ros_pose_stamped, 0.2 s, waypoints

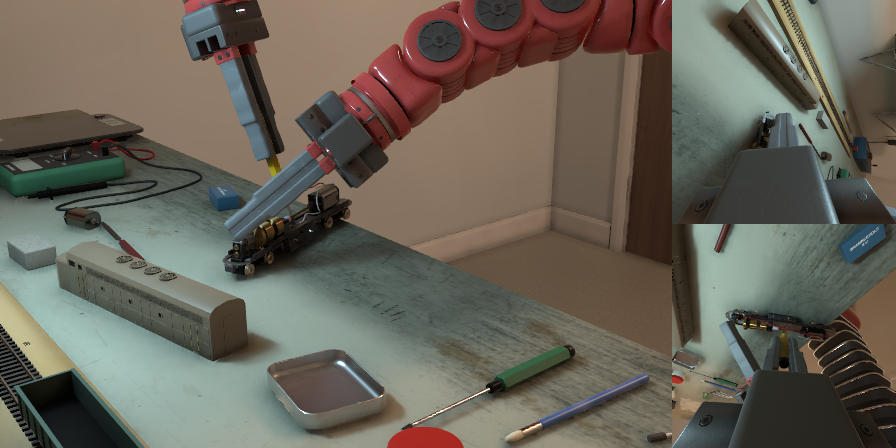R 584 -252 949, -15 29 -95, -87 -50 -1, 10. L 654 -185 899, 79 -22 -57, 44 -45 78, 0. Camera 991 447 1140, -54 -78 -32, -82 58 -3
right_pose: {position: {x: 0.5841, y: -0.2517, z: 0.9487}, orientation: {x: -0.854, y: 0.494, z: 0.139, w: 0.087}}
right_gripper: {position: 0.0099}
left_pose: {position: {x: 0.6540, y: -0.1854, z: 0.8992}, orientation: {x: 0.782, y: 0.416, z: 0.335, w: 0.321}}
left_gripper: {position: 0.0000}

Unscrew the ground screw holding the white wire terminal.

right_pose: {position: {x: 0.5864, y: -0.2527, z: 0.9523}, orientation: {x: -0.854, y: 0.494, z: 0.140, w: 0.086}}
right_gripper: {position: 0.0005}
left_pose: {position: {x: 0.6537, y: -0.1855, z: 0.8977}, orientation: {x: 0.783, y: 0.416, z: 0.334, w: 0.320}}
